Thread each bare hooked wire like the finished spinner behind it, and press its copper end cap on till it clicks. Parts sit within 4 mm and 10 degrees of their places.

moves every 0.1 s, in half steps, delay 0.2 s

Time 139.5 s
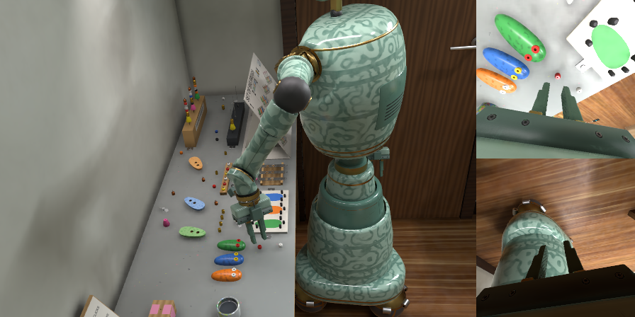C534 R618850699497593463600500491030e629727716 L482757514511597476592499539023e513641520

L500516500
L502508501
hold
hold
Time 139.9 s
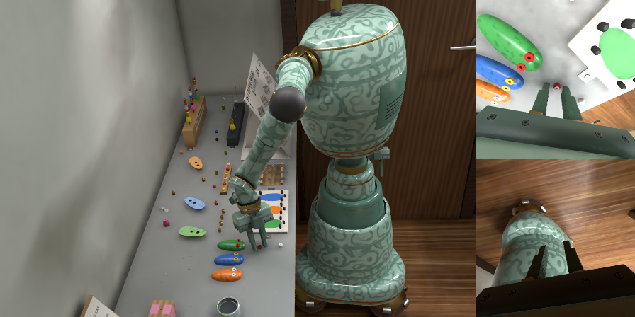C534 R618850699497593463600500491030e629727715 L482763514511597476592500539023e511647519

hold
L500498500500500500477
hold
hold
hold
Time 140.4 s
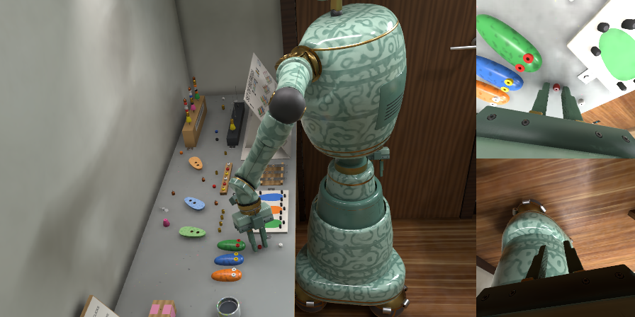C534 R618850699497593463600500491030e629727715 L482764514511597476592500539023e511647519

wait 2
L500472500
L498442503e525458505
L491426523500502500500e527450509
L482428550500504500500e515454511
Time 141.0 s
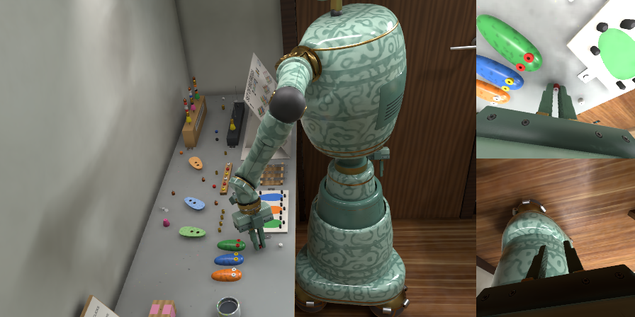C534 R618850699497593463600500491030e629727715 L482763514511597477592500539011e511645519

L472444576500506500500e488468512
L464466593500510500500e465488508
L461478602500510500500e452502507
L460478604500510500500e445510507
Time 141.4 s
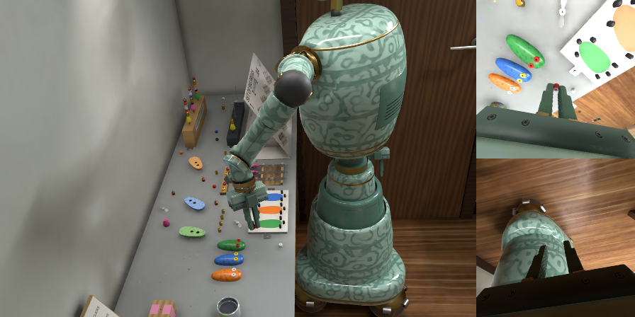C534 R618850699497593463600500491030e629727715 L480749521510597476593500538011e514636521

L460478604500510500500e439514509
L462478605500510500500e433520512
L461478602502510501500e433526516
L461478602502510501500e432532518
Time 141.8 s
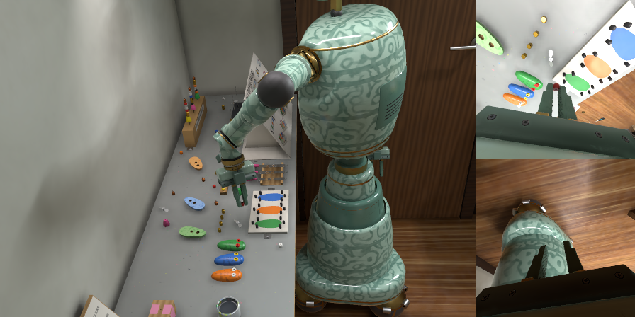C534 R618850699497593463600500491030e629727715 L471743545508596475595500530011e503637523

L463478603501510498500e427542522
L462478601500510500500
L461478602500510500500
L461478602500510500500
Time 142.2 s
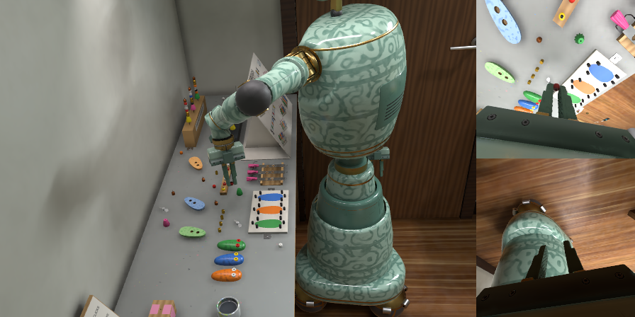C534 R618850699497593463600500491030e629727716 L463738566506597475597500523011e488644527

L461480602500510500500
L461478602502510501500
L464478602502510501500
L464478602500510500500
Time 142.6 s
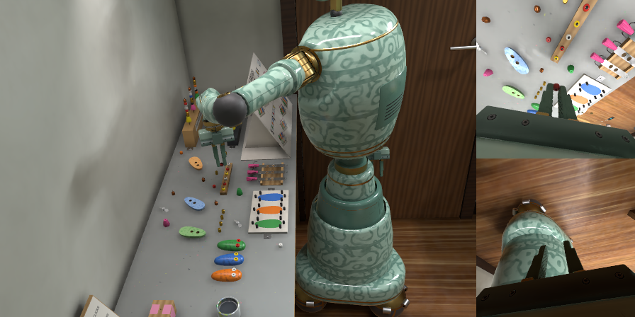C534 R618850699497593463600500491030e629727716 L456733588504596474599500516011e471656536

L469480605500510500500e439552589
L475480606500510500500
L486480608501510503500
L496482609501510503500
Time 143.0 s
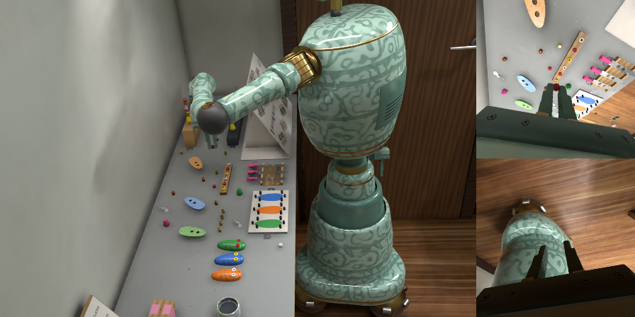C534 R618850699497593463600500491030e629727715 L448729610503597474600499509011e458669552

L508484609502510501500
L520486609500510500500
L532488604500510500500
L537490603502510501500
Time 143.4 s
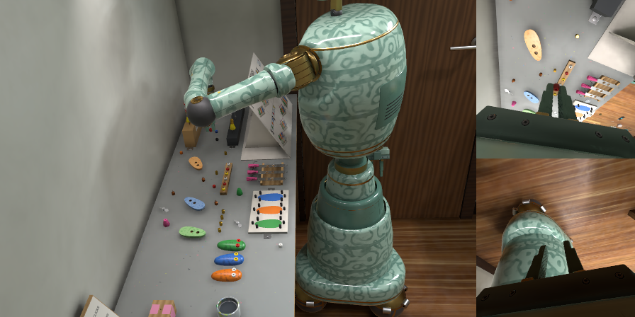C534 R618850699497593463600500491030e629727715 L447725632501597474600500502011e449674574

L541490600502508501500
L543490601501508498500
L542492599501508498500
L540496595502508501500
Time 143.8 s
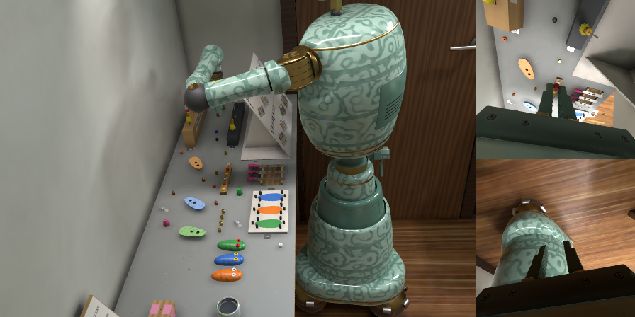C534 R618850699497593463600500491030e629727715 L455723654498596474600500495011e446673597

L530504571502506501500
L520512544502504501500
L509514519
L503508506503502499500
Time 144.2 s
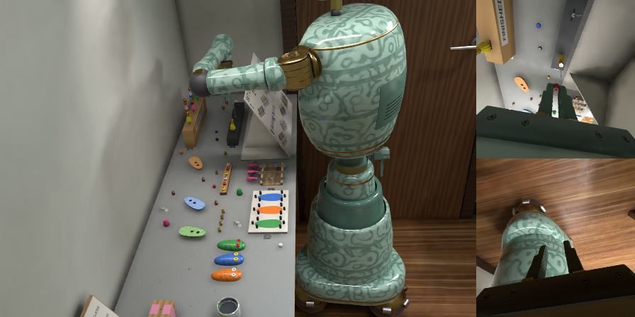C534 R618850699497593463600500491030e629727715 L463722673497596473599500490011e449671617

hold
hold
hold
L501500491
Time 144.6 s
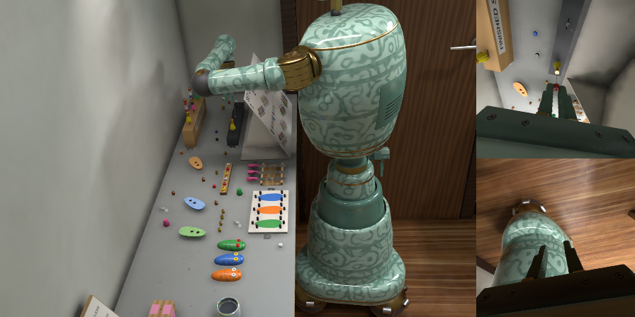C534 R618850699497593463600500491030e629727715 L464724676497597475599500488011e450673620

L501502482
L501504482
L502504489
L500506496
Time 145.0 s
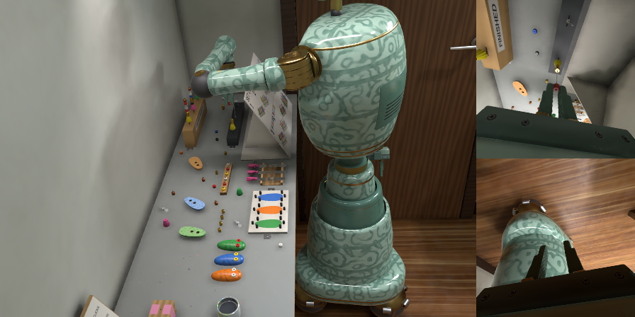C534 R618850699497593463600500491030e629727715 L464724674497597475599500488011e449673618

L501506498
L500508500
L500508500
L500510500
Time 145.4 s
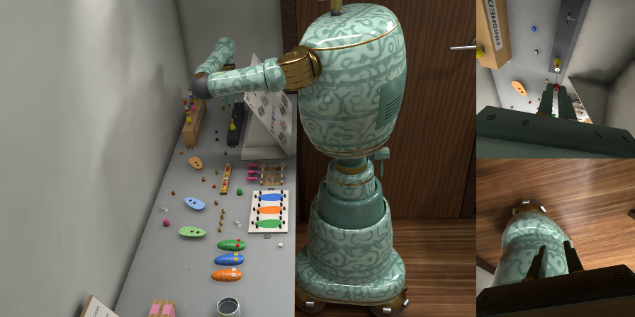C534 R618850699497593463600500491030e629727715 L464726673497597475599500488011e449674617

L501512498
hold
L500502500
hold
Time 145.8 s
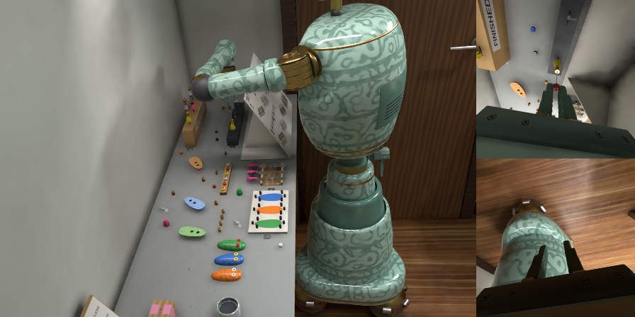C534 R618850699497593463600500491030e629727715 L464728673497597474599500488011e449676617

hold
L498524499
L498548499
L499556497
L500546500500500500512
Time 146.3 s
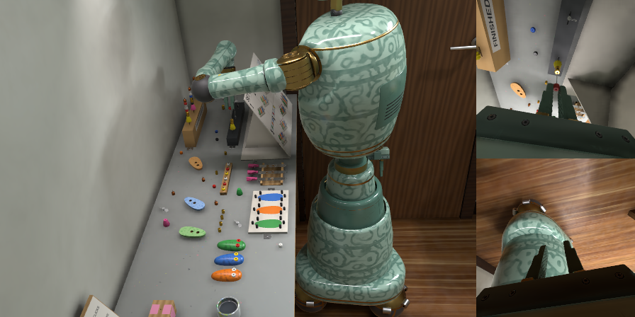C534 R618850699497593463600500491030e629727715 L464730673497597475599500488011e450678616

L500526500
hold
hold
hold
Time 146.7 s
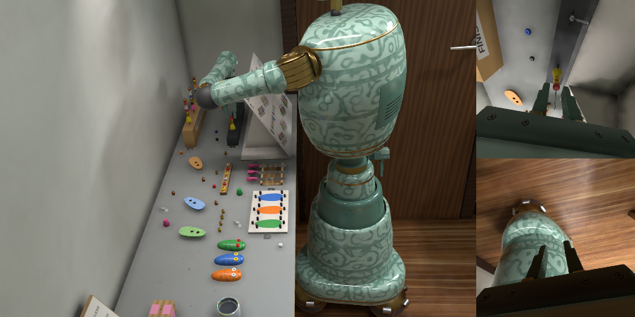C534 R618850699497593463600500491030e629727715 L464739673497597474599500488023e452684616

hold
L500472500e495486501
L500444496e488464497
L498430471500496500500e479448476
L494438443497490501500e475446451
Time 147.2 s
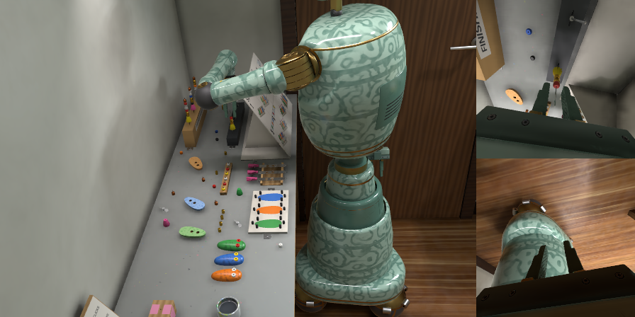C534 R618850699497593463600500491030e629727715 L464736673497597474599500488023e451683616

L490462413497484501500e478464422
L489486396498482499500
L491500388497480498500
L489502387496480500500
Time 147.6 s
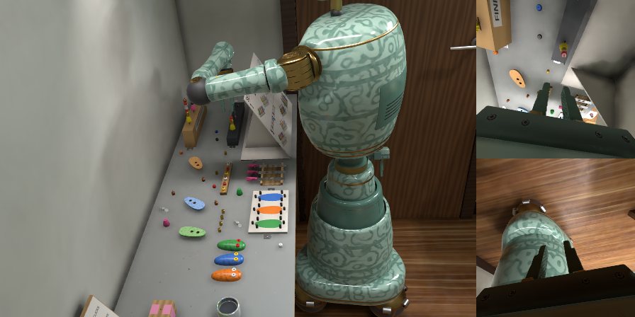C534 R618850699497593463600500491030e629727715 L463725663498597474600501494023e447674607

L489502387496480500500
L490502386497480498500
L490502386497480498500
L489502387497480498500
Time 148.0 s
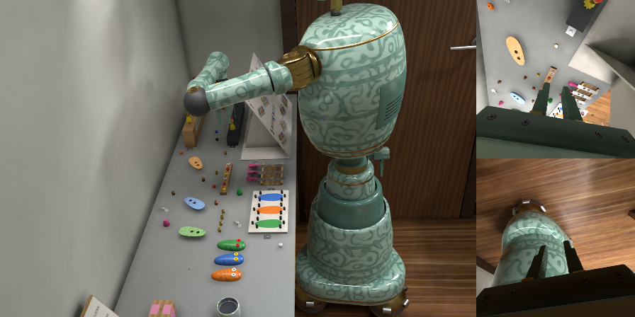C534 R618850699497593463600500491030e629727715 L460726637502596472599500510023e446671584

L489502387496480500500
L491500388496480500500
L495502390497480498500
L500504389497480498500
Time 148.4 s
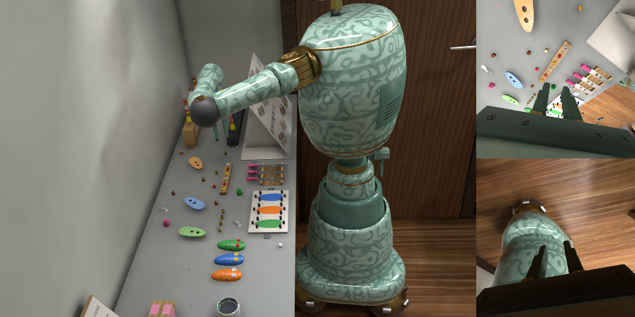C534 R618850699497593463600500491030e629727715 L457726614507596471597500524023e453667560

L509508389496480500500
L517510392496482500500
L527514395498480499500
L536518398498480499500
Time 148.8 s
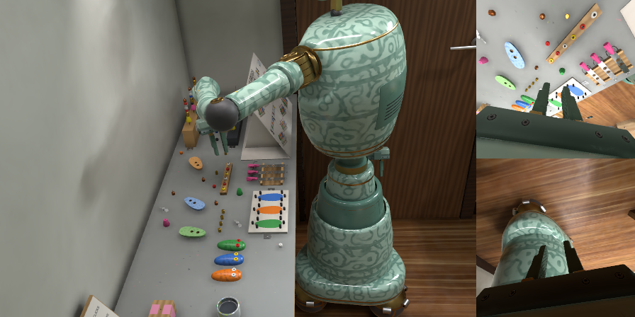C534 R618850699497593463600500491030e629727715 L457727593511595471593500537023e467660540

L546520402497480498500
L551522405497482498500e588466456
L554524407498482499500e591474463
L558524409498482499503e592476470
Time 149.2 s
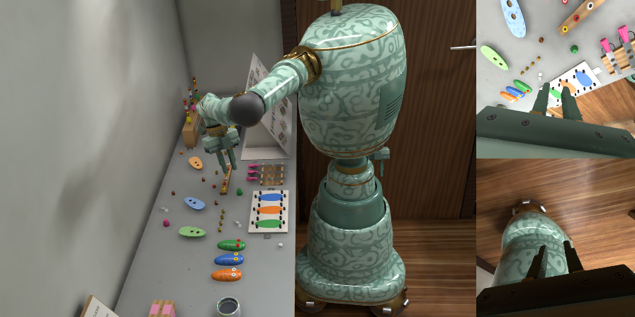C534 R618850699497593463600500491030e629727715 L465731569517594471586500551023e485651527

L558524409498480499500e590478476
L557524410497480498500e586484483
L556524408497482498500e586488488
L558524409498482499500e582494495
